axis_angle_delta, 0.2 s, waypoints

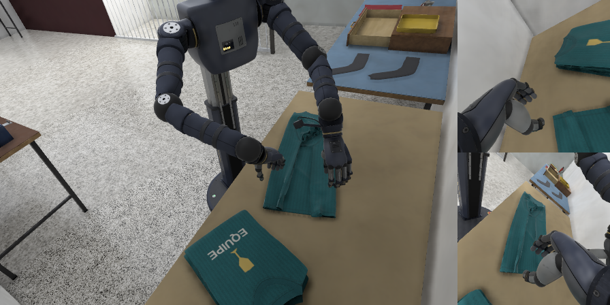R 564 -173 212, -1 0 -100, -41 91 0, 46, tips 15 16 125, 21 77 125, 4 77 125, -13 78 121, -28 80 109. L 712 -24 211, 0 0 -100, -88 47 0, 46, tips 15 -16 124, 21 -77 125, 4 -77 125, -12 -77 122, -28 -79 109. Base. Camera 1162 -549 942, -69 29 -66, 50 86 -15

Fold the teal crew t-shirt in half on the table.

right position: 0.0 0.0 -2.6; rotation: -0.12 -0.96 0.25 0.1; gripper: 4.6; thumb: 0.0 0.0 0.0; index: 0.0 0.0 0.0; middle: 0.0 0.0 0.0; ring: 0.0 0.0 0.0; little: 0.0 0.0 0.0
left position: 0.0 0.1 -2.6; rotation: -0.06 -0.99 -0.11 0.1; thumb: 0.0 0.0 0.0; index: 0.0 0.0 0.0; ring: 0.0 0.0 0.0; little: 0.0 0.0 0.0
base: 0.0 0.0 0.0
